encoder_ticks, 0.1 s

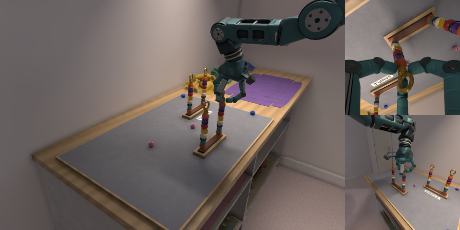R joints 1 46 41 -16 -110 -35, 593 -22 169, 18 11 -98, 83 51 21, 20, tips 0 -19 136, 16 9 137, -16 9 136. Torso joints 836. Base. Camera 259 738 510, 52 -73 -44, -81 -59 2
2063,2573,2509,1871,798,1647,20,0,-19,136,16,9,137,-16,9,136,836,0,0,2048

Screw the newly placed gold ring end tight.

2051,2543,2571,1764,879,1331,20,0,-19,136,16,9,137,-16,9,136,836,0,0,2048
